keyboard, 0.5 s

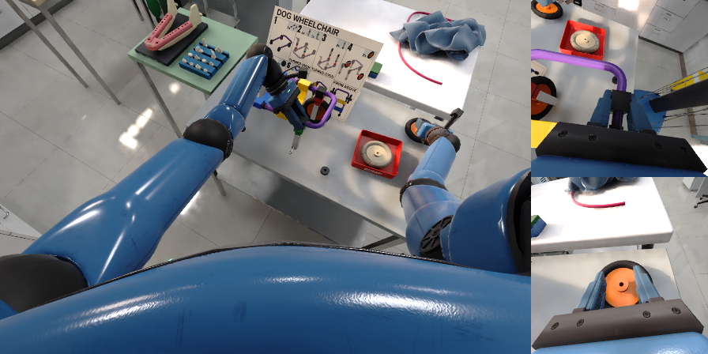R 628 771 570, 29 57 77, 93 0 -36, 49. L 113 623 471, 58 69 -43, -48 -14 -87, 30. Base. Camera 821, 0 91 41, 100 0 0

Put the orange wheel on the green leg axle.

R> f14 L> x30
